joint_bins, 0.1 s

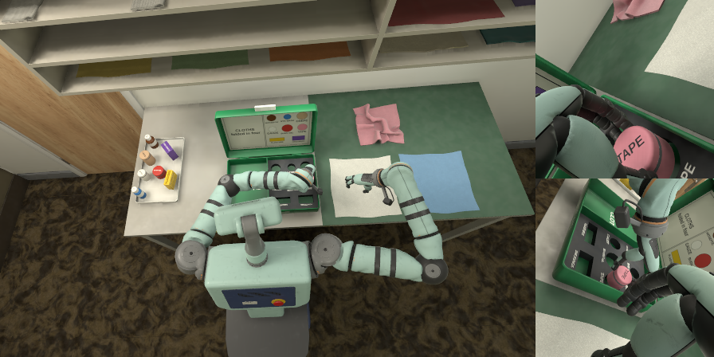R joints 117 134 -84 122 164 -89 -23, 367 -380 181, 0 0 -100, 46 89 0, 48, tips 13 9 104, 18 69 106, 3 70 105. L joints 104 3 -60 86 81 -116 111, 471 -216 71, 0 0 -100, -92 38 0, 39, tips 13 -10 104, 17 -62 105, 3 -61 104. Torso joints 101. Base. Camera -11 -97 1209, 40 5 -92, -4 -100 -7

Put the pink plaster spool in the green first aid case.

128 128 128 128 128 128 128 153 128 128 128 128 128 128 128 128 128 127 128 127 127 127 129 127 76 128 128 128 128 128 128 128 128 128 128 128 128 128
